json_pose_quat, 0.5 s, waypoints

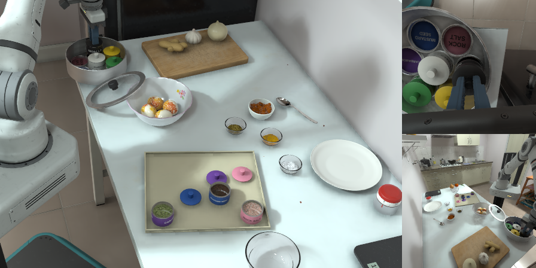R 589 251 71, -1 0 -100, 45 89 0, 12. Base. Camera -519 -874 1086, 63 39 -67, 57 -82 7
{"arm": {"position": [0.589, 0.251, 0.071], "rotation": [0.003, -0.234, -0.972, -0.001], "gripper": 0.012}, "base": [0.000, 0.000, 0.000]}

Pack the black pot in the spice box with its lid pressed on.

{"arm": {"position": [0.590, 0.251, 0.052], "rotation": [-0.003, -0.239, -0.971, -0.003], "gripper": 0.000}, "base": [0.000, 0.000, -0.001]}
